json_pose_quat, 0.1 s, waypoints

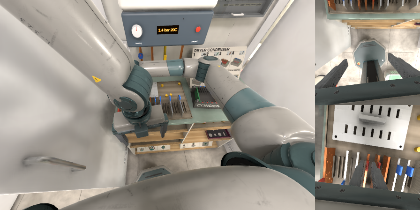R 603 -7 83, 13 -2 -99, -13 -99 0, 24. L 280 -2 233, 0 0 -100, 0 -100 0, 128. Camera 128 -17 634, 59 -13 -80, -22 -97 0
{"right": {"position": [0.603, -0.007, 0.083], "rotation": [0.004, 0.996, -0.066, 0.067], "gripper": 0.024}, "left": {"position": [0.280, -0.002, 0.233], "rotation": [0.001, -1.000, 0.000, 0.001], "gripper": 0.128}}

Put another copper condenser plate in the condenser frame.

{"right": {"position": [0.603, -0.007, 0.084], "rotation": [0.006, 0.995, -0.066, 0.072], "gripper": 0.000}, "left": {"position": [0.280, -0.001, 0.233]}}
